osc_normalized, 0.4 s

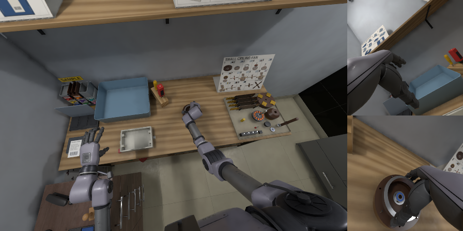R 581 -290 46, 3 1 -100, 87 -49 2, 96, tips 15 -17 121, 26 110 122, 5 110 124, -16 105 122, -39 99 105. L 448 280 328, 70 -12 -71, -70 12 -71, 96, tips 15 12 123, 26 -105 124, 5 -106 125, -16 -106 122, -40 -102 103. Base. Head -18 66. Camera 216 -18 915, 39 -13 -91, -31 -95 0

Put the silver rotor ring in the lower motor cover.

[0.004, -0.009, -0.035, 0.009, 0.025, -0.001, -1.00, 0.000, 0.000, 0.000, 0.000, 0.000, 0.000, 0.000, 0.000, 0.000, 0.000, 0.000, 0.000, 0.000, 0.000, 0.000, 0.000, 0.000, 0.000, 0.000, 0.000, 0.000, -1.00, 0.000, 0.000, 0.000, 0.000, 0.000, 0.000, 0.000, 0.000, 0.000, 0.000, 0.000, 0.000, 0.000, 0.000, 0.000, 0.000, 0.000, 0.000, 0.000, 0.000]
